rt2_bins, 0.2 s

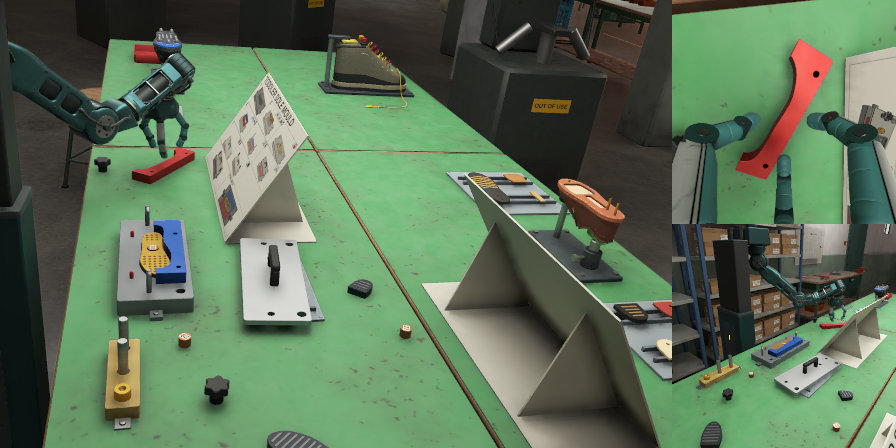R 479 -343 71, 12 -11 -99, -56 -83 2, 63, tips 0 -40 153, 34 20 153, -34 20 153. Base. Camera -1311 -400 746, 87 -22 -44, -19 -98 11

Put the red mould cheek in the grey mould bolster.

0 126 118 121 142 144 134 146 128 128 128 128 128 128 128 128 128 128 128 128
